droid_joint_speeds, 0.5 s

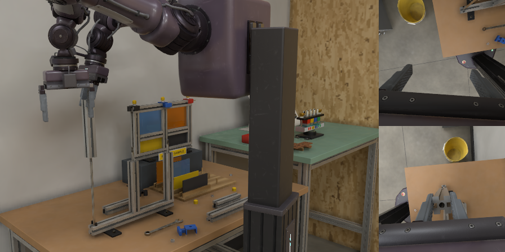R joints 105 5 -98 87 -65 13 -78, 467 132 1174, 7 29 -95, 97 -25 -1, 30. L joints 146 69 -140 129 -82 16 -67, 363 306 1169, -1 0 -100, -50 -87 0, 110. Torso joints 892. Base. Camera -467 1083 1344, 49 -85 -19, -86 -50 -1

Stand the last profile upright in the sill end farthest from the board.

[-0.09, 0.09, -0.03, 0.02, 0.09, -0.02, -0.06, 1.00, 0.00, 0.00, 0.00, 0.00, 0.00, 0.00, 0.00, 0.00, 0.000, 0.000, 0.000, 0.000]
